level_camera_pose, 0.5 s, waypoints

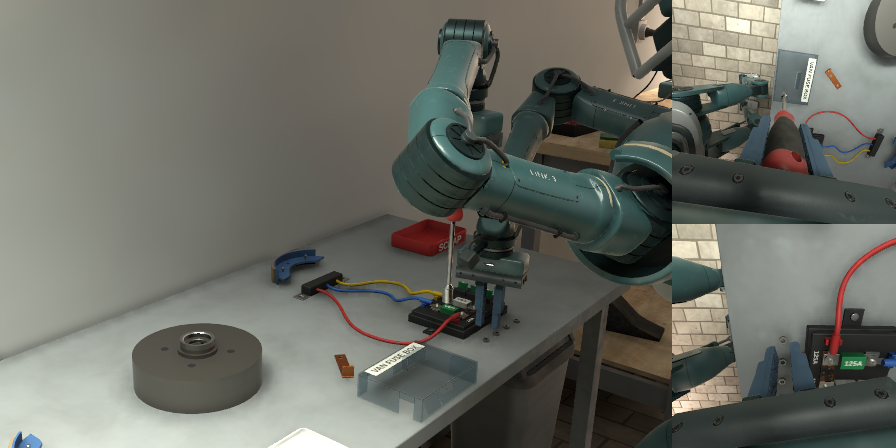R 271 612 1363, 0 100 -1, -91 0 42, 16. L 175 341 1186, 0 100 0, -72 0 70, 34. Base. Camera 652, 1 31 95, 100 -2 0
R568653591500600499409500542016 L544585546500600500428500570034 B500500500

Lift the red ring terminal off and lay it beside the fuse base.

R557647597500600500420500560016 L544585546500600500428500570000
